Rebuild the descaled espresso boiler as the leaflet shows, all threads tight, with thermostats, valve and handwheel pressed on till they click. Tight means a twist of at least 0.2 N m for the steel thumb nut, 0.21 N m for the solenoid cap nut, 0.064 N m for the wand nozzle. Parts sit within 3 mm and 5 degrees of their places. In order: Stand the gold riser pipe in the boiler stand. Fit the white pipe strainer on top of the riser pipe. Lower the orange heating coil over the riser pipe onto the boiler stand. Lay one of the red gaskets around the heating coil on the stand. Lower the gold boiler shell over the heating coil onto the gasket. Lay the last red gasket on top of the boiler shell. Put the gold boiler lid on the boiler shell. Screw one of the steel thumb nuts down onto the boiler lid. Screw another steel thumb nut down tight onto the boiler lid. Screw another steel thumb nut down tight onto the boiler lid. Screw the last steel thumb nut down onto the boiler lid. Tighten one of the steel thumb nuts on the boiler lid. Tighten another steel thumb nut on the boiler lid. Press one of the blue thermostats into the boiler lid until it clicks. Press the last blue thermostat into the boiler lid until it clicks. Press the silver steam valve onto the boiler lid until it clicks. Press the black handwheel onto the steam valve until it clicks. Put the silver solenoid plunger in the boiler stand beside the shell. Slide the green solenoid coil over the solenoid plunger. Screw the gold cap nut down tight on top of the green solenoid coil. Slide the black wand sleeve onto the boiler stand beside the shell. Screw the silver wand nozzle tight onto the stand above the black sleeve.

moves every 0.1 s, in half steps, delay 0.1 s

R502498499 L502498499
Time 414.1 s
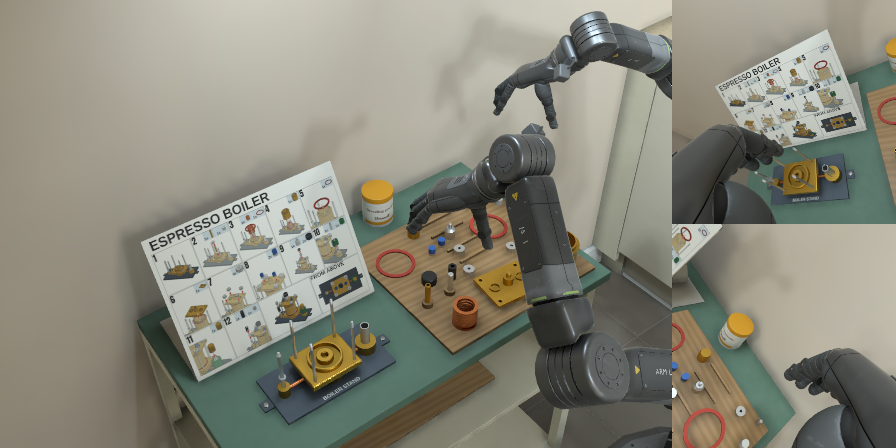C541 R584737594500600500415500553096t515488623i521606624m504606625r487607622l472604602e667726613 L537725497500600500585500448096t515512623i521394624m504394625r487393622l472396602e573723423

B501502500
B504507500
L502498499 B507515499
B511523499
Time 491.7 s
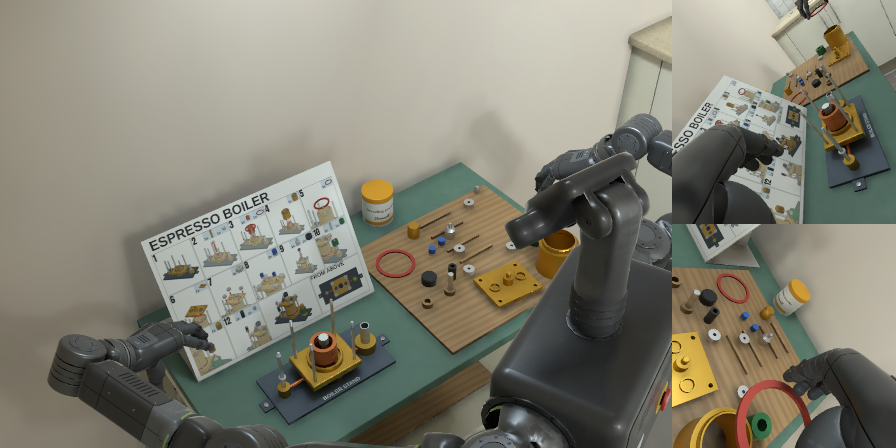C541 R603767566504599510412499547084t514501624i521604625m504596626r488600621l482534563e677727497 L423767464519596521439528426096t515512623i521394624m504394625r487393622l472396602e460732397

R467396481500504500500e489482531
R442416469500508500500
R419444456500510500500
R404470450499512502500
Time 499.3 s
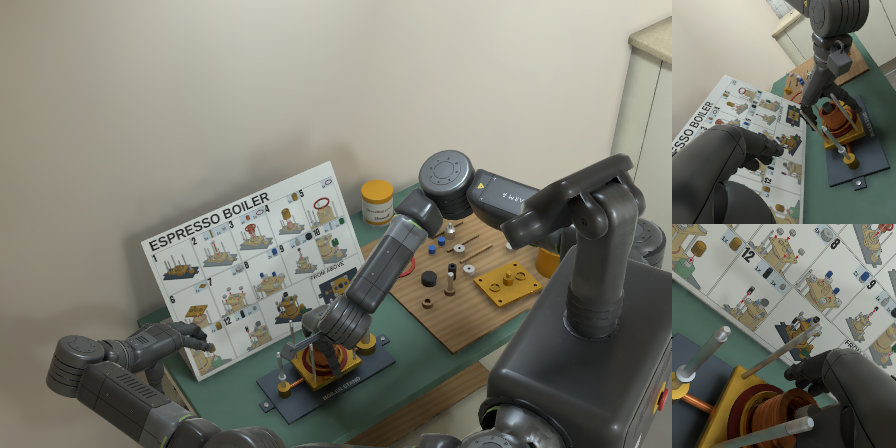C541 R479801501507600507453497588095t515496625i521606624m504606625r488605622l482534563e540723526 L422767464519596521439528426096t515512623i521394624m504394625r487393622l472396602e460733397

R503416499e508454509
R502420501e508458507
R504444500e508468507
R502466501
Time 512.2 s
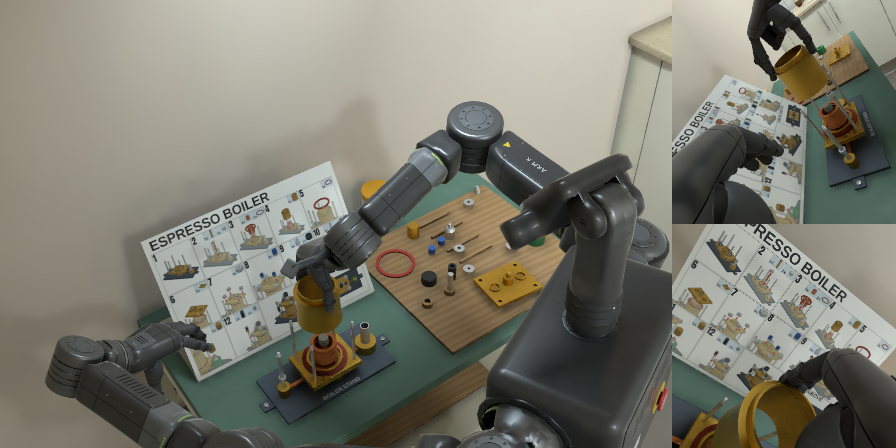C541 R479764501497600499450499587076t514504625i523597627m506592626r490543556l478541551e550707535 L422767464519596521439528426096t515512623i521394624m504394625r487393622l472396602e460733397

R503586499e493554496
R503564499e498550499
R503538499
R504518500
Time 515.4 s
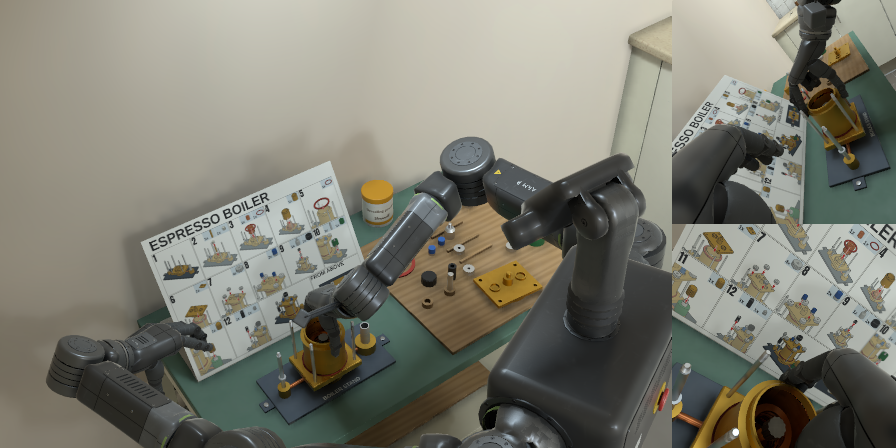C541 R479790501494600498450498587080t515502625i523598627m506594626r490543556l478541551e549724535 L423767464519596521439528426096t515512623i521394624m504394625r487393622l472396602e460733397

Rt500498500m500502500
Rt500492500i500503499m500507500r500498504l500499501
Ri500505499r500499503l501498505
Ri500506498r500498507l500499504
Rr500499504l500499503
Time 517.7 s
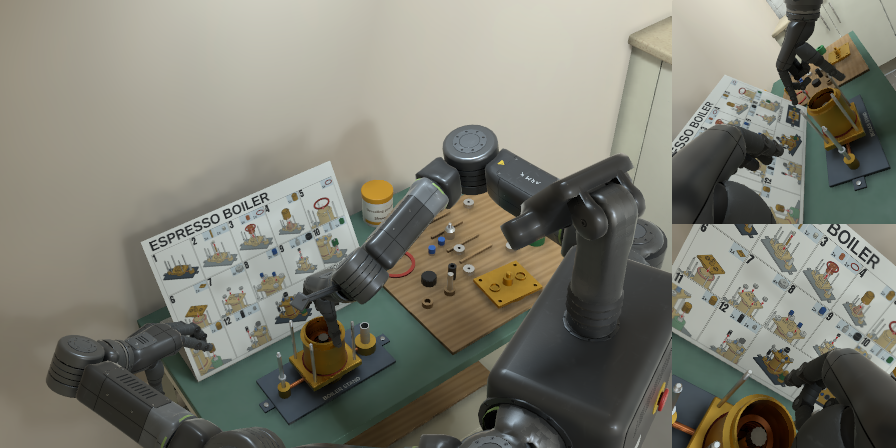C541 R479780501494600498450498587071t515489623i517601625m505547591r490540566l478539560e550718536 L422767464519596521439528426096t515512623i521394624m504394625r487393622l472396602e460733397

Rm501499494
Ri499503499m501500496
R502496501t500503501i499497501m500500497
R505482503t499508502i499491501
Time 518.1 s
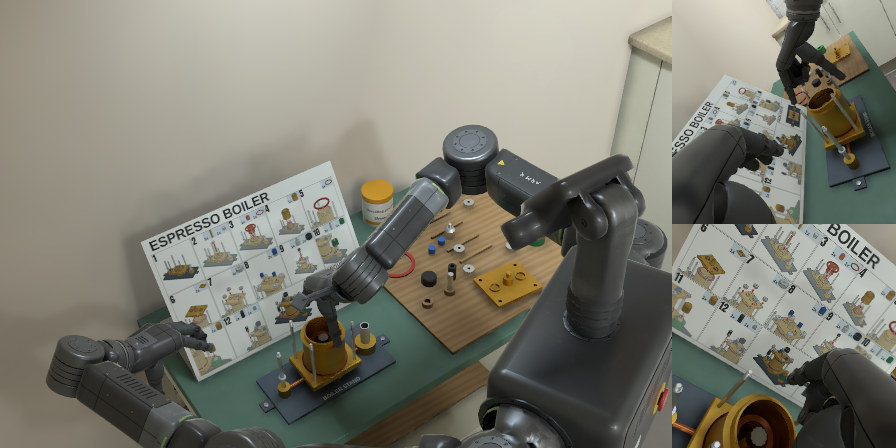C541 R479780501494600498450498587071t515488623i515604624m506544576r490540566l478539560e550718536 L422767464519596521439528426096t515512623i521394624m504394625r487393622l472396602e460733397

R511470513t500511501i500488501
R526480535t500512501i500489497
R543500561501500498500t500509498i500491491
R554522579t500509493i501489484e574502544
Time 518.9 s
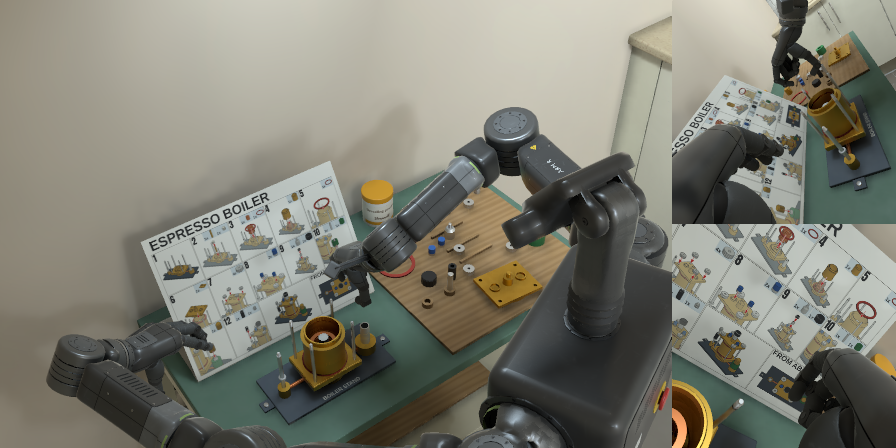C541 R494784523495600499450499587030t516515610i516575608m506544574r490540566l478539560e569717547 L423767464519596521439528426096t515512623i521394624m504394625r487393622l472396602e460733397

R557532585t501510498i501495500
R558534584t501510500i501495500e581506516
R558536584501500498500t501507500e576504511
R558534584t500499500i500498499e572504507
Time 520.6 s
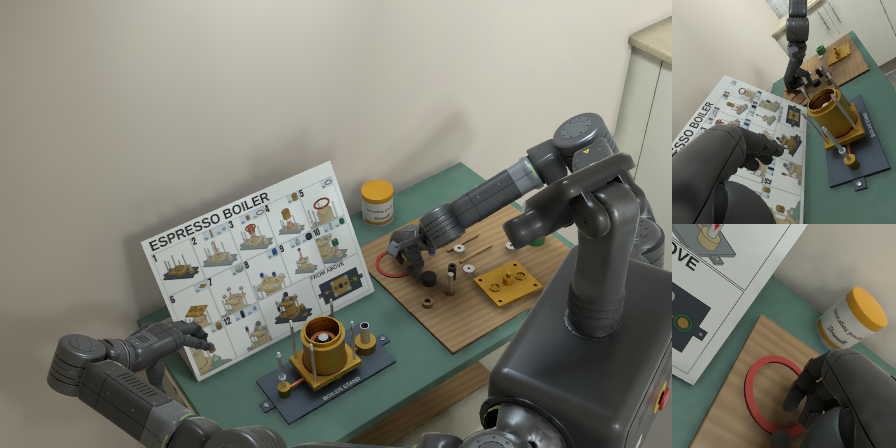C541 R522813565500600500451500587009t518530606i518564608m506543574r490540566l479539560e604726552 L423767464519596521439528426096t515512623i521394624m504394625r487393622l472396602e460733397

hold
R498498496
hold
hold
hold
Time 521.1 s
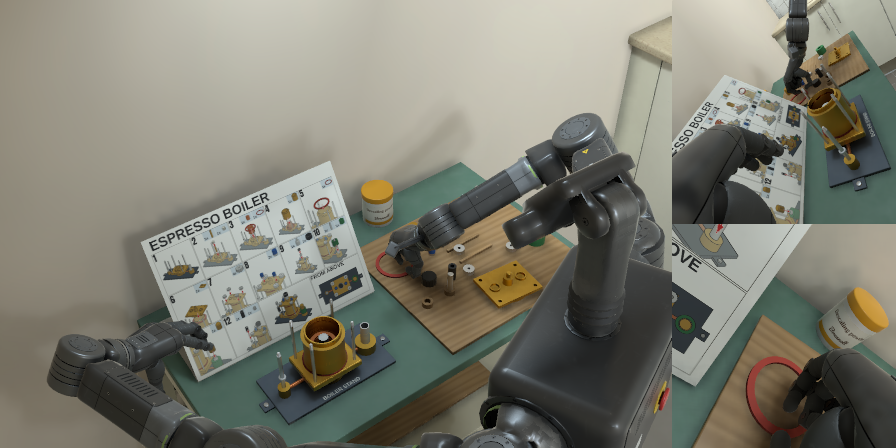C541 R522813565500600500451500587009t518530606i518564608m506543574r490540566l479539560e603726552 L423767464519596521439528426096t515512623i521394624m504394625r487393622l472396602e460733397

R501506498
R501516498
R501520498
R501516498
R501512498
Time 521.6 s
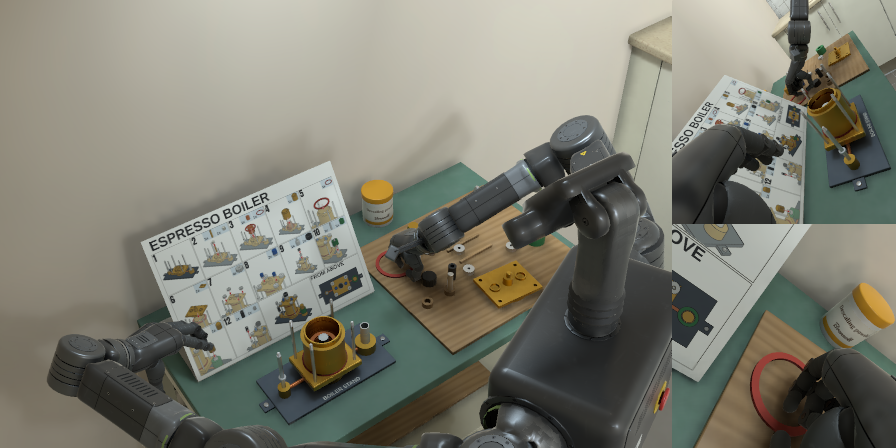C541 R522816565500600500451500587009t518530606i518564608m506543574r490540566l479539560e602727552 L423767464519596521439528426096t515512623i521394624m504394625r487393622l472396602e460733397

R501508498
hold
R501500498
hold
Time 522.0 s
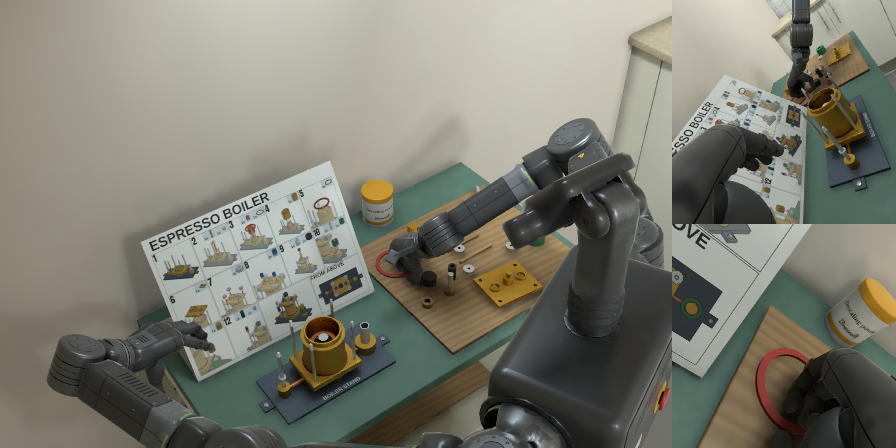C541 R522818565500600500451500587008t518530606i518563608m506543574r490540566l479539560e602728552 L423767464519596521439528426096t515512623i521394624m504394625r487393622l472396602e460733397

hold
R501500498
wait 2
R501500498t500502500i500498500
Rt500504500i500495500
hold
Rt500503501i500496501
Ri500496501
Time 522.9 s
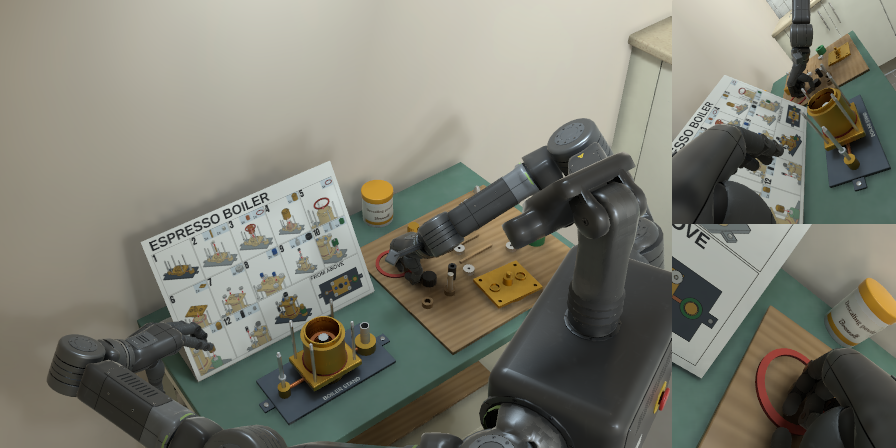C541 R522818565500600500451500587004t518533606i518560607m506543574r490540566l479539560e602729552 L423767464519596521439528426096t515512623i521394624m504394625r487393622l472396602e460733397

Rt500502500i501496500
Rt500502499i501495500
Rt500503500i501495500
Rt500503500i500496500
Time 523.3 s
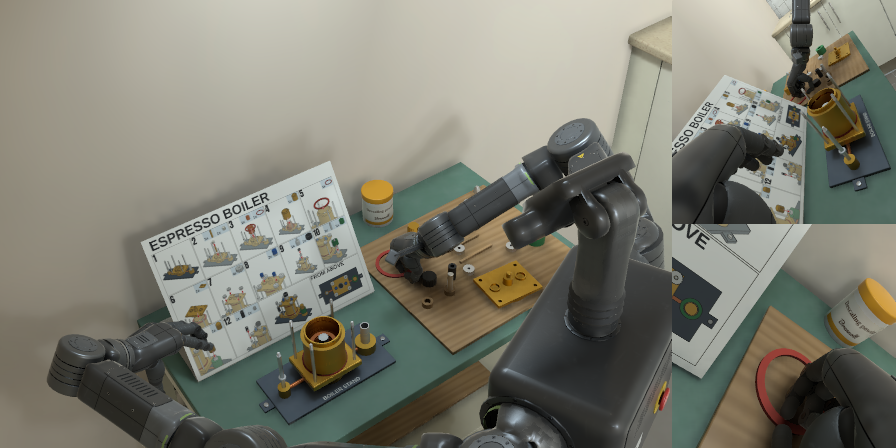C541 R522818565500600500451500587000t518536606i519555607m506543574r490540566l479539560e602729552 L423767464519596521439528426096t515512623i521394624m504394625r487393622l472396602e460733397

Rt500500499i500499499
Rt500502498i500497498m500500497r500500497l500500498
Rl501500497
Rt501504498m500500497r500500497
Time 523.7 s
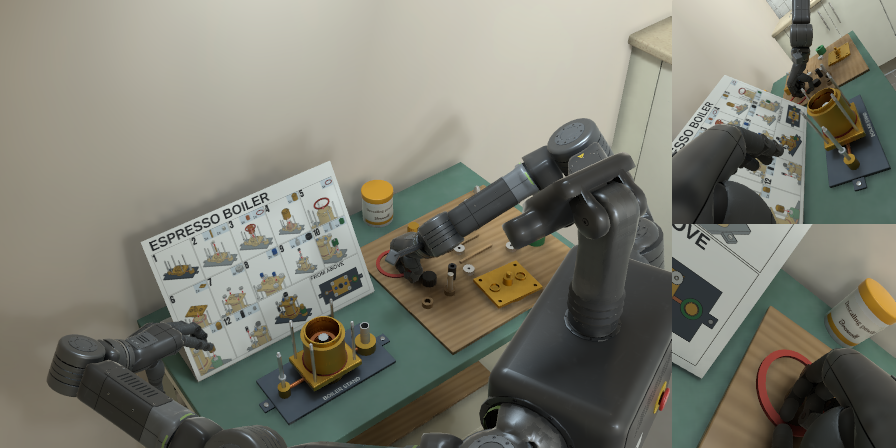C541 R522818565500600500451500587000t517536606i519554607m506543574r490540566l479539559e602729552 L423767464519596521439528426096t515512623i521394624m504394625r487393622l472396602e460733397

R502494497i501496499m500500497r500500497l501500497
R502490497m500500497r500500497
R501484498i501496498m500500497r500500497l500500498
R500480500t500502499i500498498m500500497l500501498
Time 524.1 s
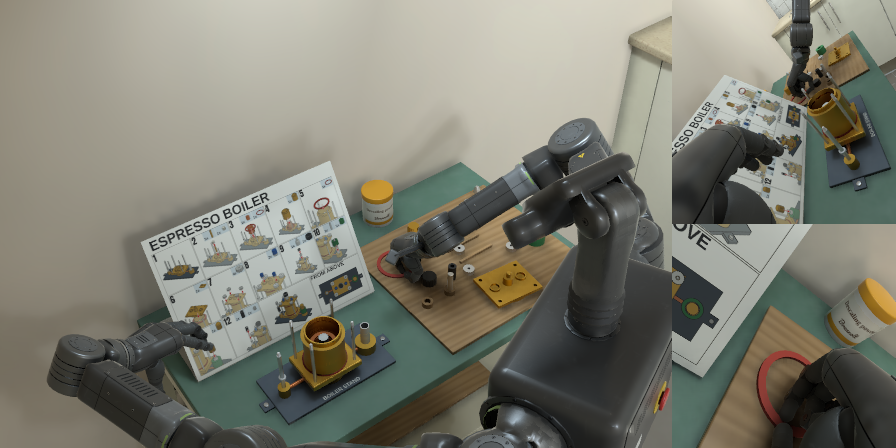C541 R522818565500600500451500587000t518536606i519554608m506543569r490540562l479539555e602728552 L423767464519596521439528426096t515512623i521394624m504394625r487393622l472396602e460733397

R500478500m500501498r500501499
R501478498r500502499l500501500
R501478498m500500501r500501500
R501478498l500500501
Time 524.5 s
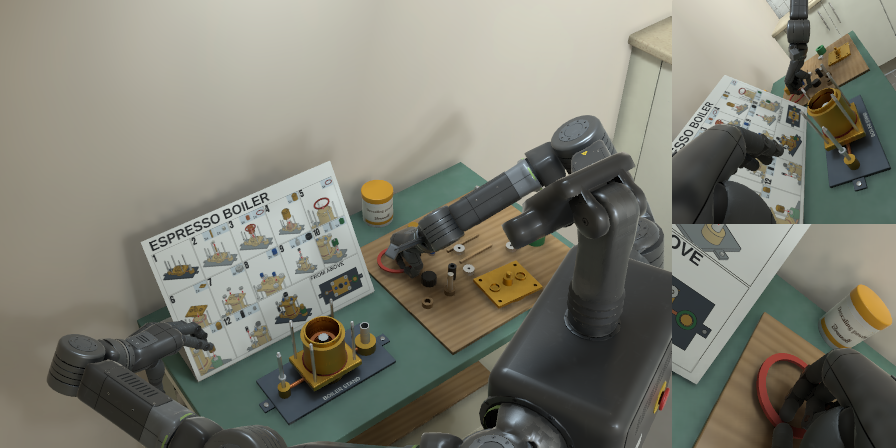C541 R522814565500600500451500587000t518537606i519554608m507544566r490541560l479541554e603727552 L423767464519596521439528426096t515512623i521394624m504394625r487393622l472396602e460733397

R501484498
hold
R501496498
hold
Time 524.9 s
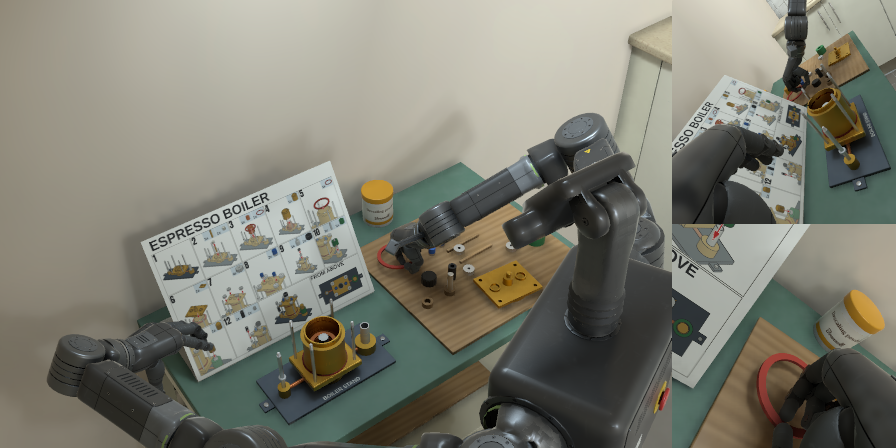C541 R522811565500600500451500587000t518537606i519554608m507544568r490541560l478541555e604726552 L423767464519596521439528426096t515512623i521394624m504394625r487393622l472396602e460733397

hold
R499480495
R496460491e499480502
R487438474502500501500
R478428453
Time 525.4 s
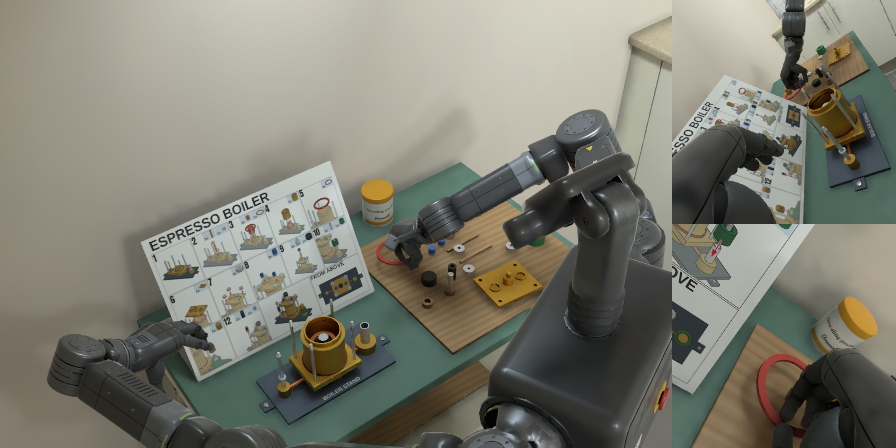C541 R521806564500600500451500587000t518537606i519554608m507544568r490541560l478541555e605724552 L423767464519596521439528426096t515512623i521394624m504394625r487393622l472396602e460733397

R465430432503500499500t500501500
R457438418t500502500i501497498
R453448409503500499500i501496498m500500499l500500499e429486499
R452452406t500503499r499501499e424486496
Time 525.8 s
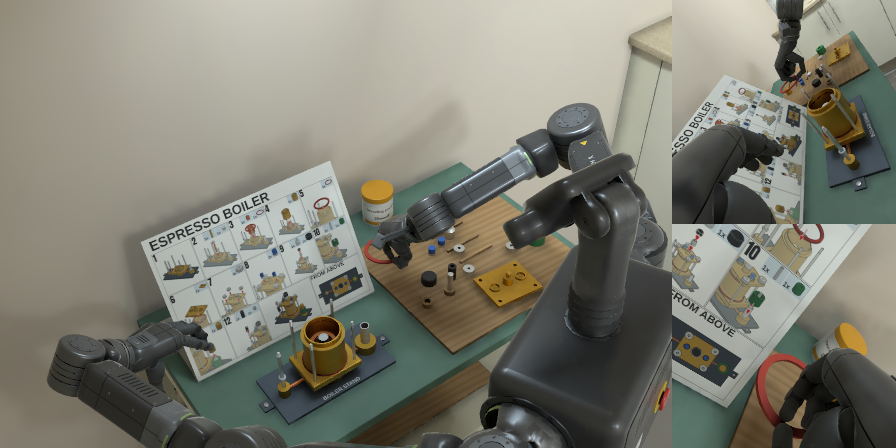C541 R514793550500600501451499587000t518536606i519554607m507544568r490541560l478541555e600721552 L423767464519596521439528426096t515512623i521394624m504394625r487393622l472396602e460733397

R452456406502500501500e414484490
R452456406502500501500t500504498m500501499r500501498l501500499
R452456406503500499500m500501498
R450454405i500496498
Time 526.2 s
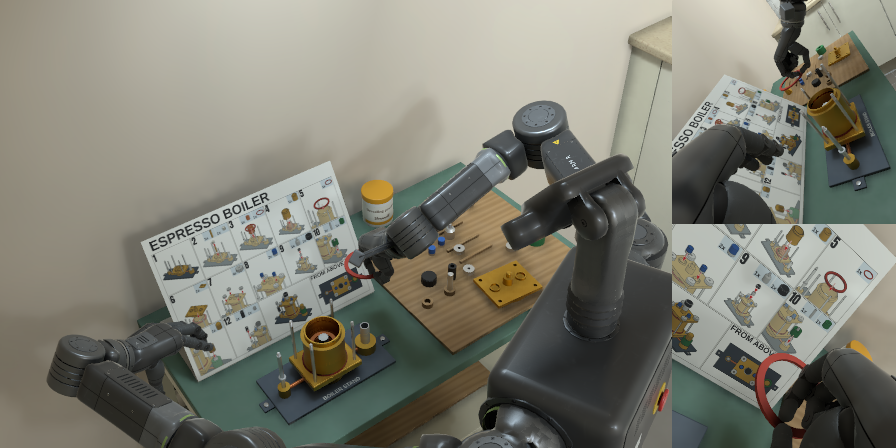C541 R504784531499600503451497587000t518536606i519554608m507544566r490542559l479541553e583717551 L423767464519596521439528426096t515512623i521394624m504394625r487393622l472396602e459733397

R453456409502500501500l500501499e409484466
R453456409503500502500e406482458
R453458409e409482453
R453466404e406488442
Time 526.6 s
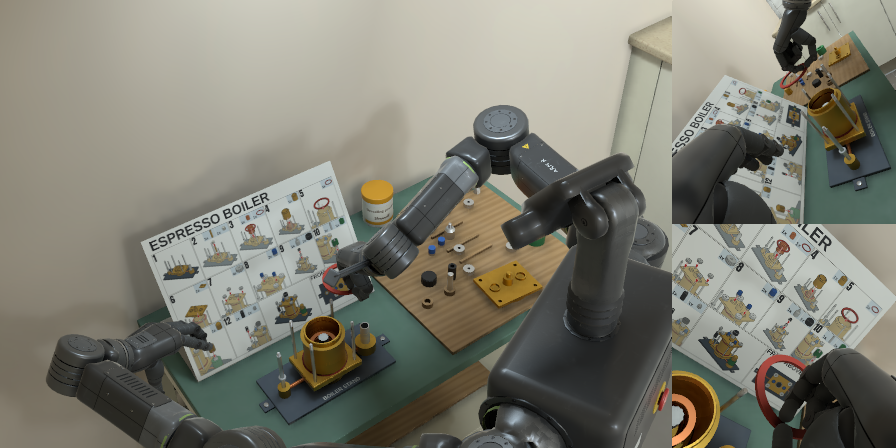C541 R494775512499600505452495587000t517536606i519553608m507545565r490542558l478541552e564714544 L423767464519596521439528426096t515512623i521394624m504394625r487393622l472396602e460733397

R453490409502500501500
R457520418
R473548446
R489560475
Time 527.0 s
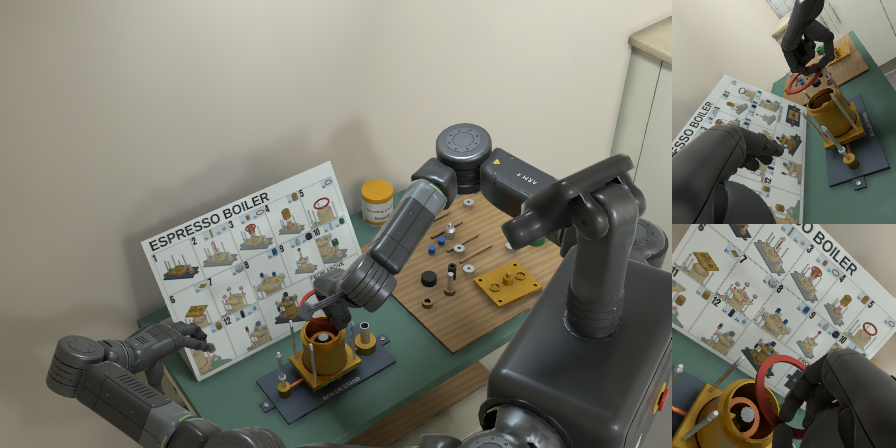C541 R484775494499600506452494587000t517536606i519553608m507545565r490542558l478541552e546715532 L422767464519596521439528426096t515512623i521394624m504394625r487393622l472396602e460733397

R500550496
R503530499500498500500e496512495
R503516499
R503512499
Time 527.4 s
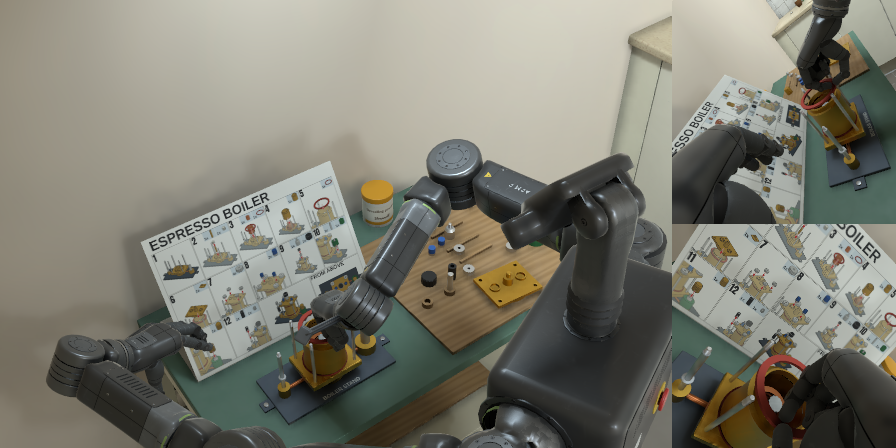C541 R483785493499600507451494587000t517536606i519553608m507545565r490542558l478541552e543721529 L423767464519596521439528426096t515512623i521394624m504394625r487393622l472396602e460733397

hold
hold
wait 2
R502498501
R503498502502500504500
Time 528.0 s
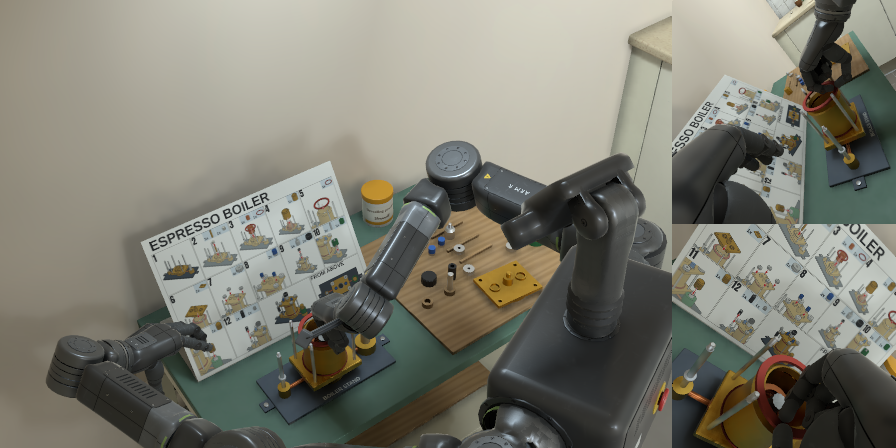C541 R483786493499600507451494587000t517536606i519553608m507545565r490542558l478541552e542721529 L422767464519596521439528426096t515512623i521394624m504394625r487393622l472396602e460733397

R504500505503500506500
R506504506503500506500
R504508505
R503510502
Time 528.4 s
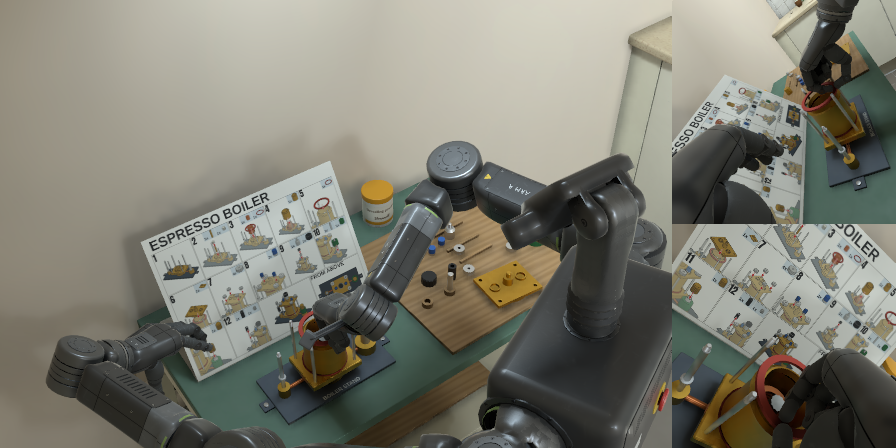C541 R483787493495600508451490587000t517536606i519553608m507545565r490542558l478541552e543722529 L422767464519596521439528426096t515512623i521394624m504394625r487393622l472396602e460733397

hold
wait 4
R504498500
hold
R503498502
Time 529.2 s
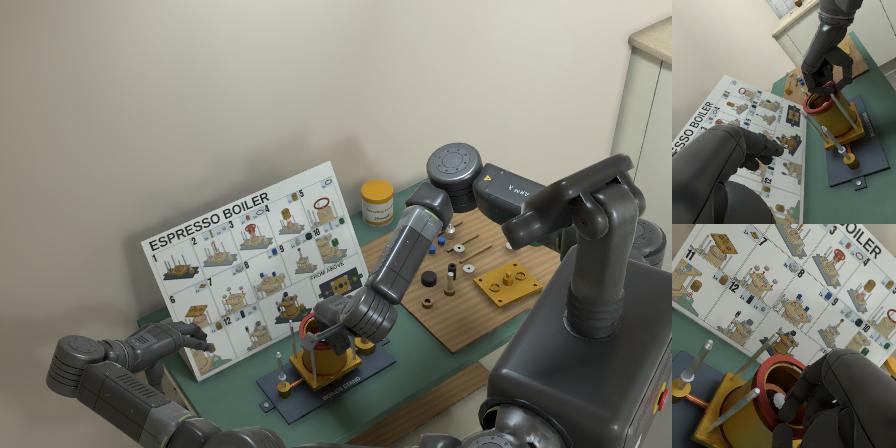C541 R484788494495600509451490587000t517536606i519553608m507545565r490542558l478541552e543723529 L422767464519596521439528426096t515512623i521394624m504394625r487393622l472396602e460733397

hold
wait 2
Rt500502499i500498499
Rt499500500i500499500
Rt500499500i500501500
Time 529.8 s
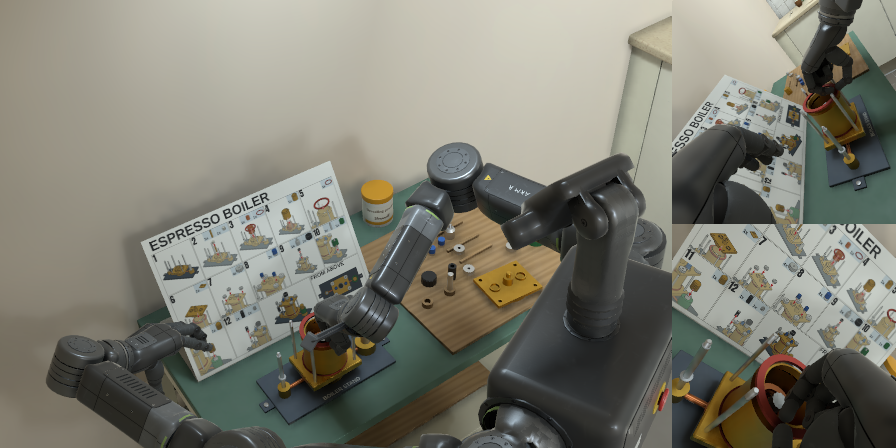C541 R484788494495600509451490587000t517536606i519553608m507545565r490542558l478541552e543723530 L422767464519596521439528426096t515512623i521394624m504394625r487393622l472396602e460733397

Rt500498500i500502500
Rt500495500i499507500m500500502r500500502l500499502
Rt500495500i499508500l500498504
Rt500498500m500499507r500497504l500500503
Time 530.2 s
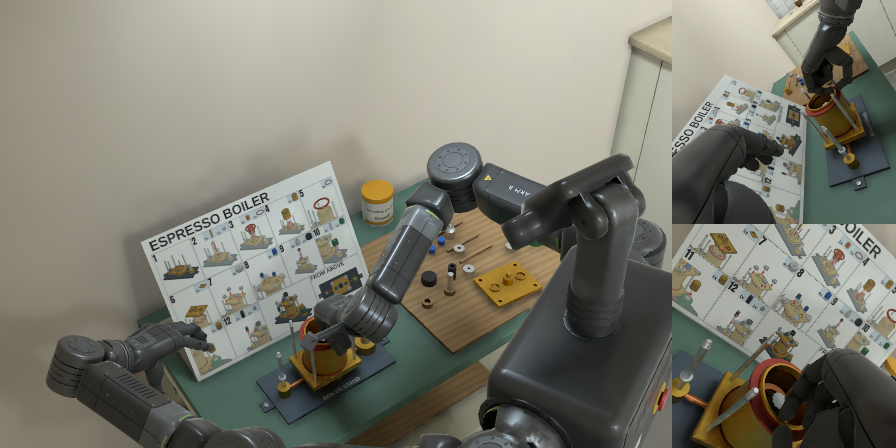C541 R484788494495600509451490587002t517534606i519556608m507545565r490542558l478541553e543723530 L422767464519596521439528426096t515512623i521394624m504394625r487393622l472396602e460733397

Rm500499507r500498504l500500503
R503490499l500500502
R503478499r500500502
R502468501m500500502r500500502l500500502
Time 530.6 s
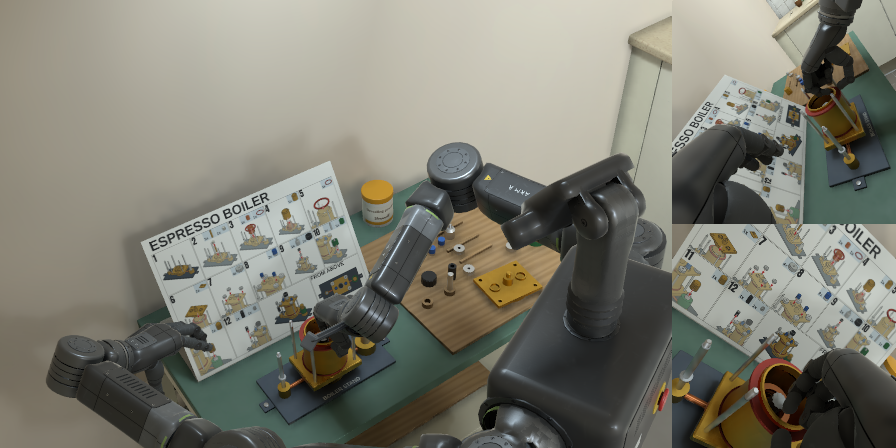C541 R484788494495600509451490587006t517532606i518562608m507543573r490540563l478540557e543723530 L422767464519596521439528426096t515512623i521394624m504394625r487393622l472396602e460733397

R502468501r500500502
R503476499
Rr500500501l501499501
hold
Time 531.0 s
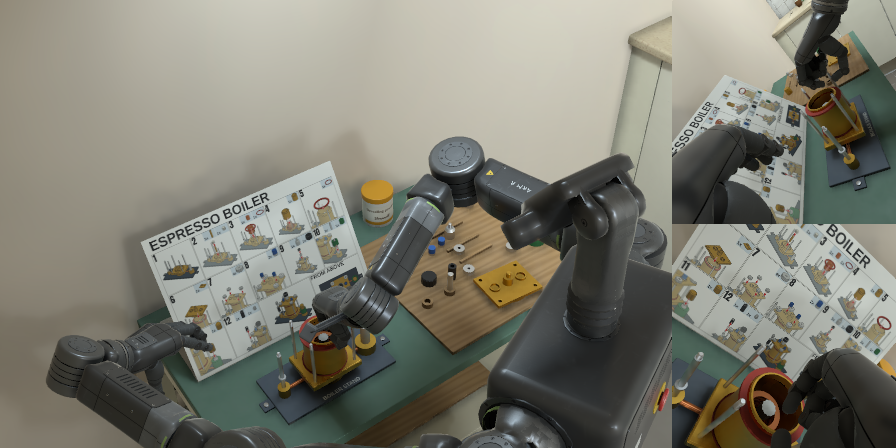C541 R484782494495600509451490587006t517532606i518562608m507543574r490540565l478540559e544720530 L423767464519596521439528426096t515512623i521394624m504394625r487393622l472396602e460733397

hold
Rt501499501i500501502
Rt501492509i499510511m499501511
Rt501480517i499524517m498511532
Rt499467516i504537513m499539547
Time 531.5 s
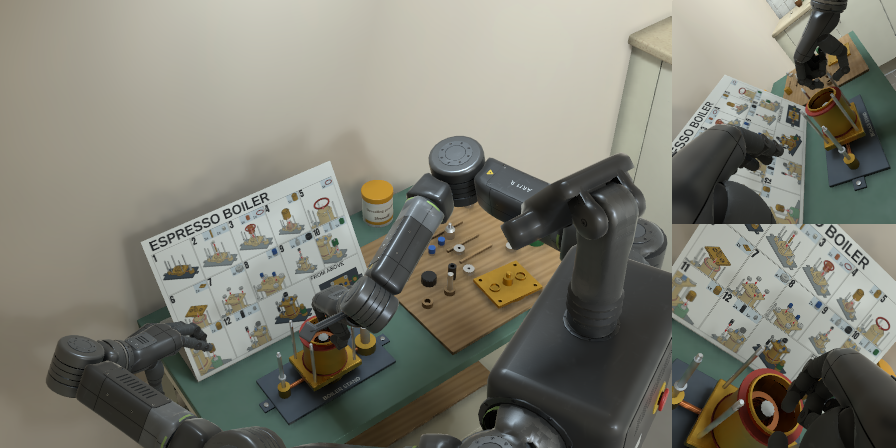C541 R484782494495600509451490587014t518527612i517569616m506543581r490540566l479539559e544720530 L422767464519596521439528426096t515512623i521394624m504394625r487393622l472396602e460733397

Rt498467508i505531504m501559537
Rt497476500i506515500m501545517
Ri504506499m501528502
hold
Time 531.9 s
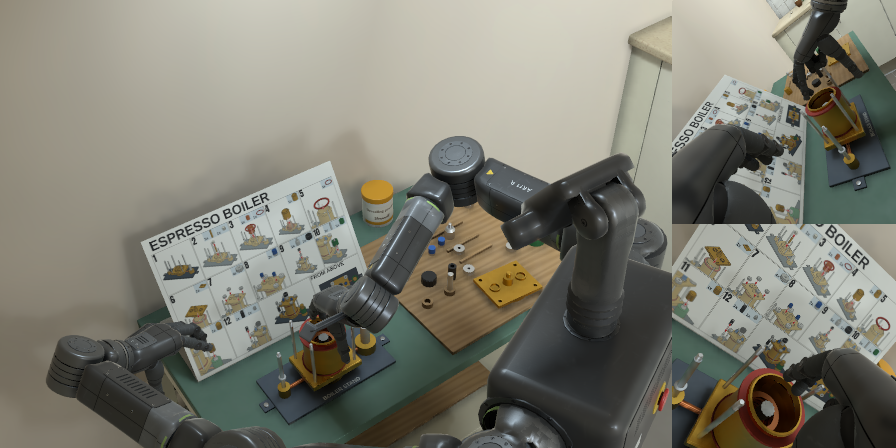C541 R484782494495600509451490587096t516491624i522604625m506598626r490540566l479539559e544720530 L422767464519596521439528426096t515512623i521394624m504394625r487393622l472396602e460733397

hold
Ri500501500
R505488503
R510472506e506478506
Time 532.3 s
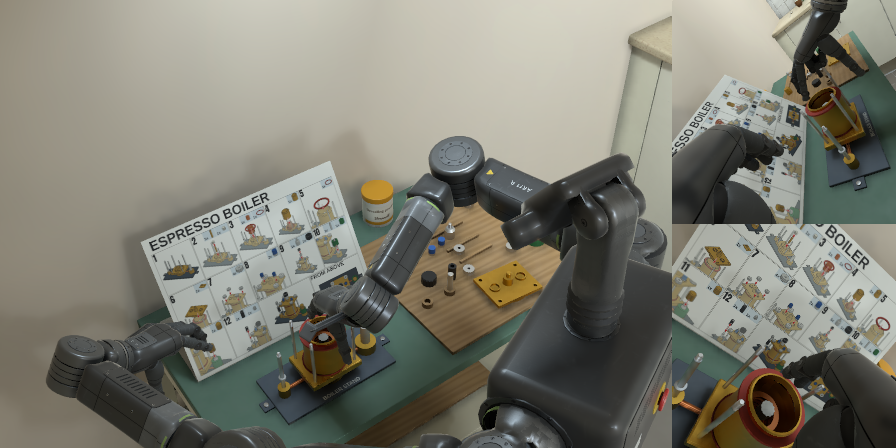C541 R484782494495600509451490587096t515488623i524606624m506606625r490540566l479539559e544720530 L422767464519596521439528426096t515512623i521394624m504394625r487393622l472396602e460733397

R530468520
R561484539498502499500
R587504554
R598516563497502498500e590500560
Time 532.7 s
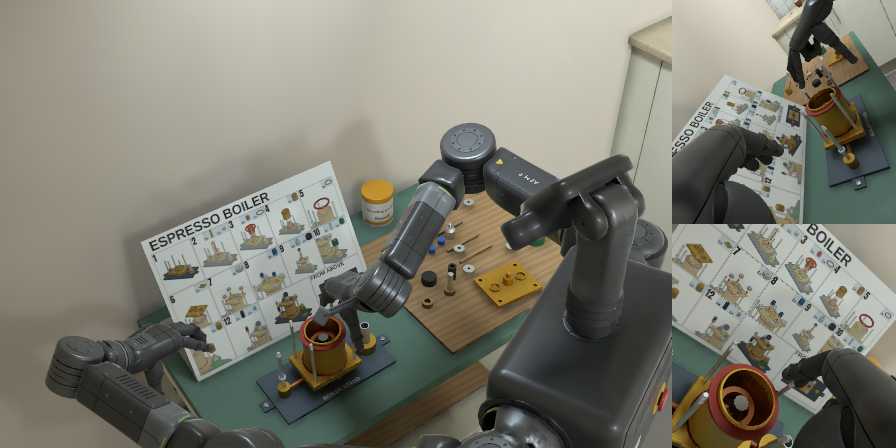C541 R492778499496600508452491587096t515488623i524605625m506606625r490540566l479539559e549716535 L422767464519596521439528426096t515512623i521394624m504394625r487393622l472396602e460733397

R600520564
R600520564497500498500
R597522560
R596522562498500499500e624502536
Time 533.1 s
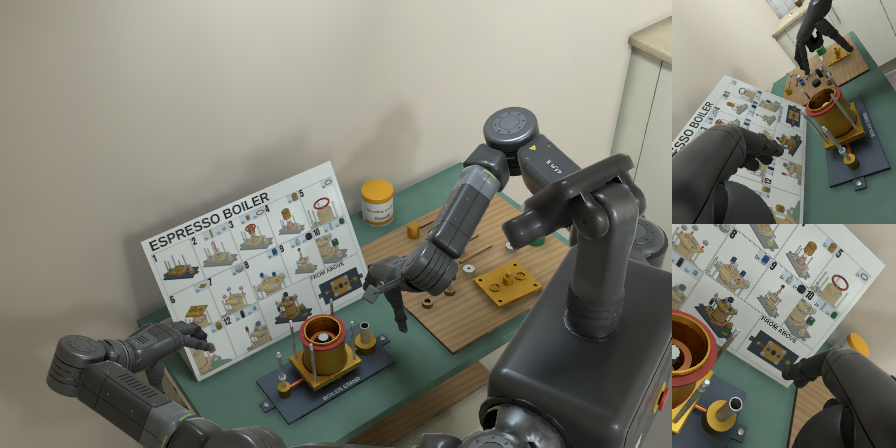C541 R512782512496600506452493587096t515488623i524605625m506606625r490540566l479539559e569717547 L423767464519596521439528426096t515512623i521394624m504394625r487393622l472396602e460733397

R598522563498502499500e632500527
R598520563497502498500e642504514
R597520560e647506501
R599520561498500496500e657502488
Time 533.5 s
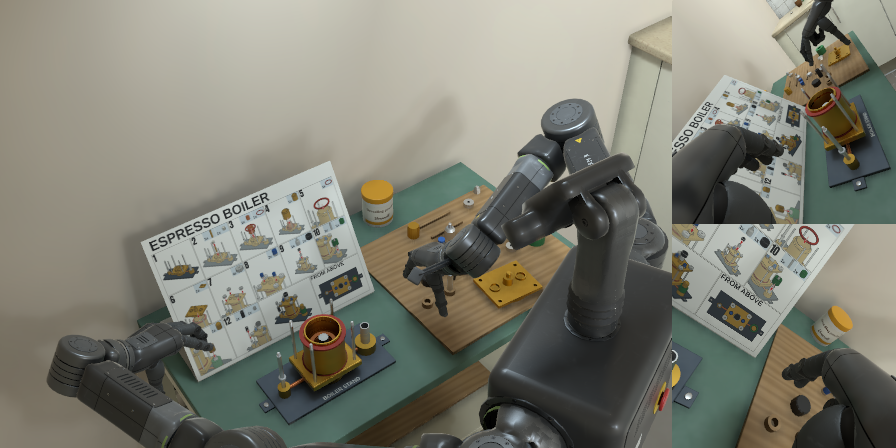C541 R532787525497600504453495588096t515488623i524605625m506606625r490540566l479539559e597718553 L423767464519596521439528426096t515512623i521394624m504394625r487393622l472396602e460733397

R601522562e659502471
R598522563498502499500
R597520560498502499500
R597520560497502498500
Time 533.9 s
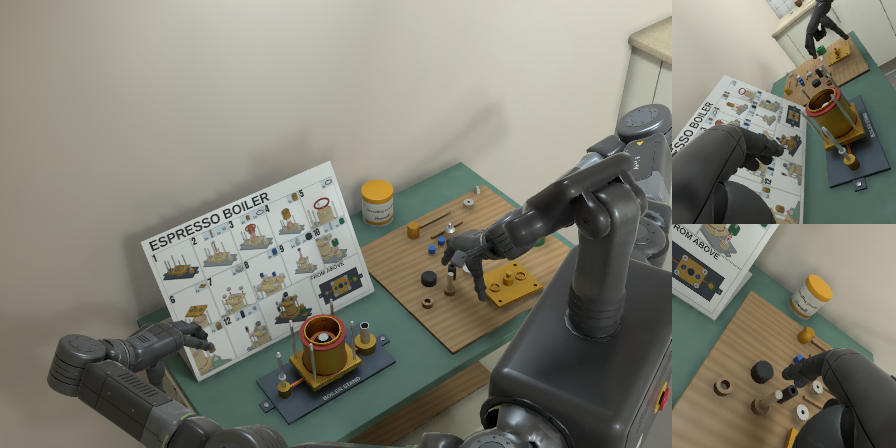C541 R552792538499600502453497588096t515488623i524605625m506606625r490540566l479539559e630719547 L423767464519596521439528426096t515512623i521394624m504394625r487393622l472396602e460733397

R594520561
R589520558498502499500
R572522543
R547526527
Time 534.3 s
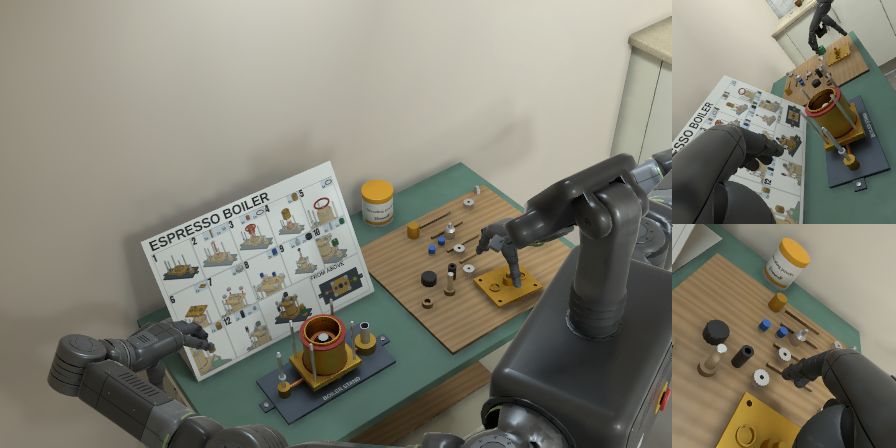C541 R571796550500600500453500589096t515488623i524605625m506606625r490540566l479539559e655719532 L423767464519596521439528426096t515512623i521394624m504394625r487393622l472396602e460733397

R523522513e514502487
Re505506496
hold
hold
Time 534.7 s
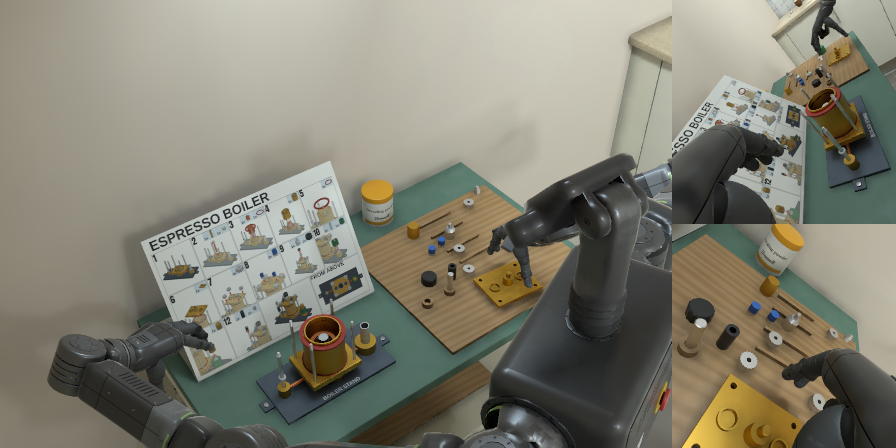C541 R575800553500600500453500589096t515488623i524605625m506606625r490540566l479539559e659719527 L423767464519596521439528426096t515512623i521394624m504394625r487393622l472396602e460733397

hold
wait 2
R498498496
hold
R498498496
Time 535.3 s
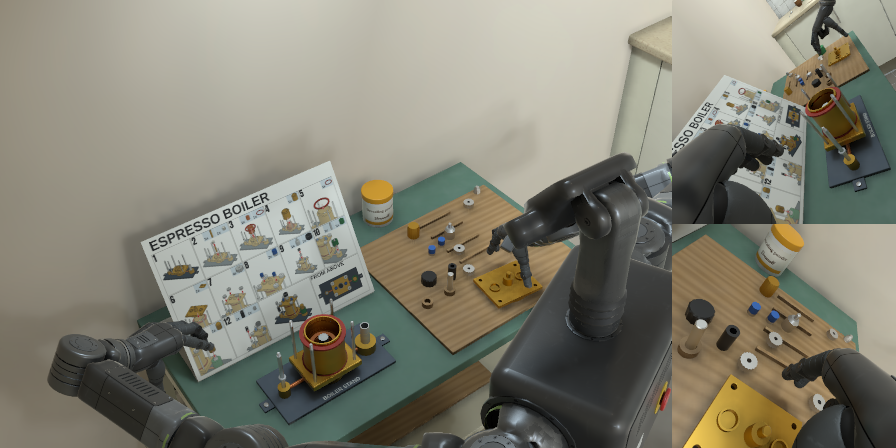C541 R575800552500600500454500589096t515488623i524605625m506606625r490540566l479539559e659719527 L423767464519596521439528426096t515512623i521394624m504394625r487393622l472396602e460733397

hold
hold
hold
R499508497
R499520497498498499500
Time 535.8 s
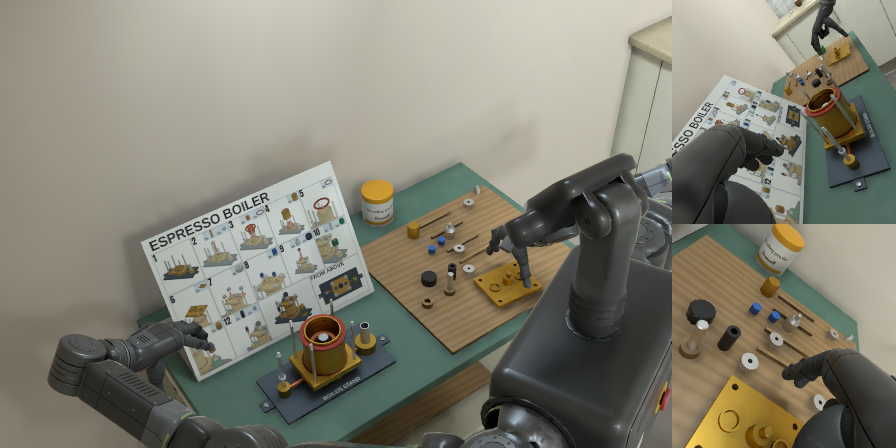C541 R575800552500600500454500589096t515488623i524605625m506606625r490540566l479539559e659719528 L423767464519596521439528426096t515512623i521394624m504394625r487393622l472396602e460733397

R499528497
R498530499e477494519
R499532497
R501530498
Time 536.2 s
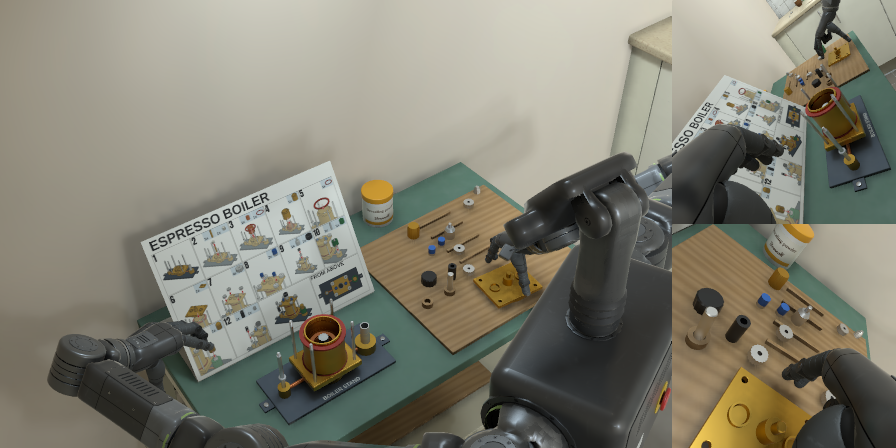C541 R575807552500600499453501588096t515488623i524605625m506606625r490540566l479539559e656719531 L423767464519596521439528426096t515512623i521394624m504394625r487393622l472396602e460732397

R501528498
R501522498
R499512497
hold
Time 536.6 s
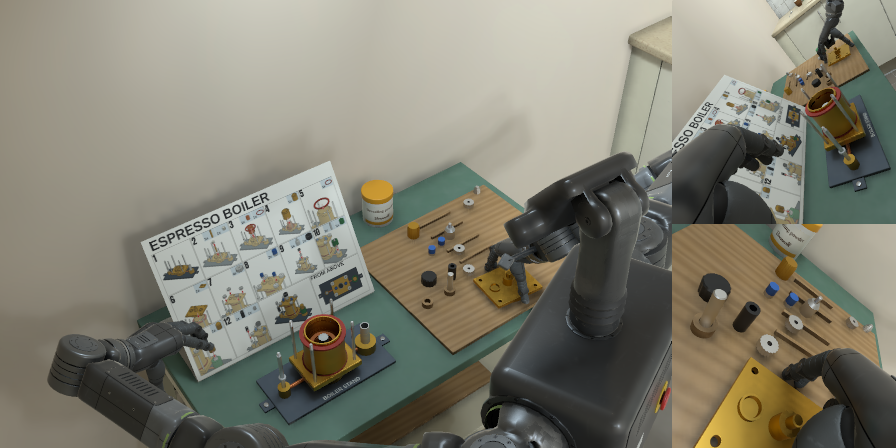C541 R575812552500600499453501588096t515488623i524605625m506606625r490540566l479539559e652719534 L423767464519596521439528426096t515512623i521394624m504394625r487393622l472396602e460732397

hold
hold
Rt500504501i500495501m500495500
Ri500495501
Rt500504501m500495500
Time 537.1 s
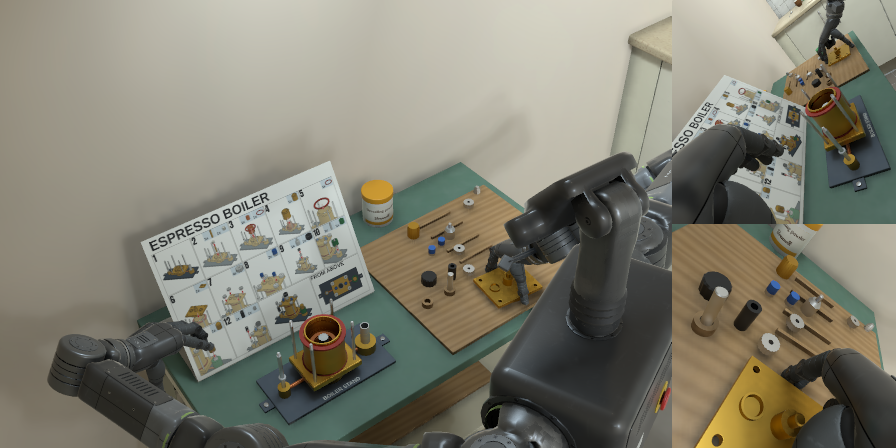C541 R575813552500600499453501588096t515490624i524601626m506604625r490540566l479539559e651719534 L423767464519596521439528426096t515512623i521394624m504394625r487393622l472396602e460732397

Rt500506501i500504499m500495500
Rt500502501m500495500
Rm500495500
Rt500502500m500499500
